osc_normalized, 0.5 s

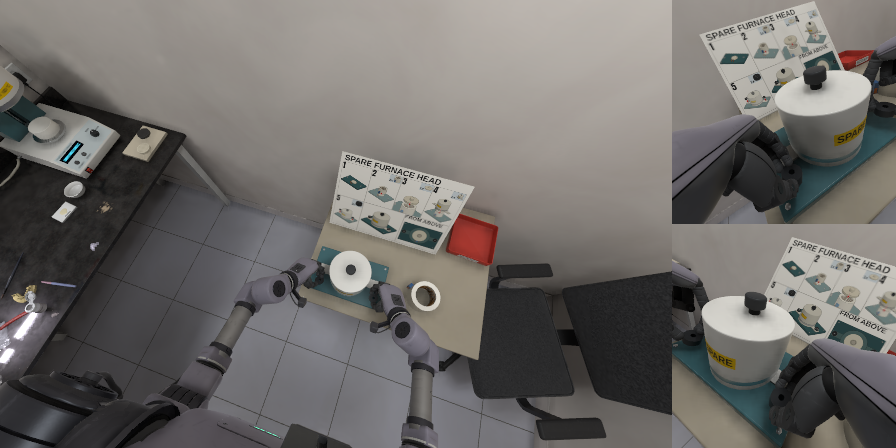R 335 -75 878, -6 31 -95, 98 20 0, 21, tips 15 27 124, 22 63 126, 5 64 125, -12 43 56, -28 39 51. L 335 125 875, -4 -31 -95, -99 15 0, 17, tips 16 -30 124, 22 -62 125, 5 -62 125, -12 -43 56, -28 -40 51. Base. Camera 213 18 1781, 34 11 -93, 31 -95 0

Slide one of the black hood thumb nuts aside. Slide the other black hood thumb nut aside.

[-0.016, 0.002, -0.121, -0.013, -0.002, -0.075, 0.86, 0.000, 0.000, 0.000, 0.000, 0.000, 0.000, 0.000, 0.000, 0.000, 0.000, 0.000, 0.000, 0.000, 0.000, 0.000, -0.017, -0.003, -0.104, -0.005, 0.006, 0.032, 0.97, -0.002, -0.023, -0.008, -0.001, 0.006, 0.001, 0.000, 0.000, 0.000, 0.000, 0.000, 0.000, 0.000, 0.000, 0.000, 0.000, 0.000, 0.000]
